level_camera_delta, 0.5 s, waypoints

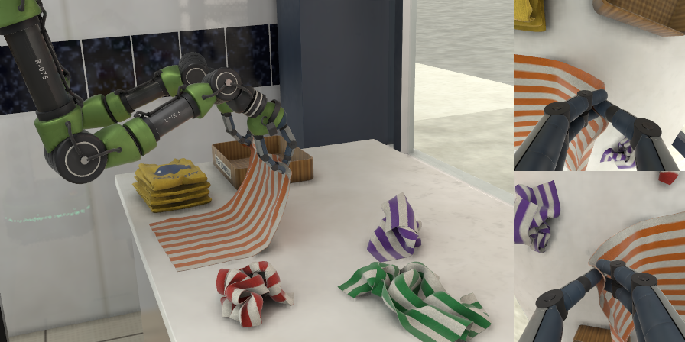R 35 446 1439, 27 96 9, -94 28 -21, 0, tips 0 -5 146, 12 5 148, -12 4 147. L -51 446 1688, 26 96 8, 87 -27 41, 0, tips 0 2 144, 12 1 146, -12 -3 148. Base. Camera 644, -2 30 95, 100 5 0

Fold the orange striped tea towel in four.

R458505479499499505500t500525485i500476488m500481490 L454505478500500504500t500479486i500517490m500522488 B500500500
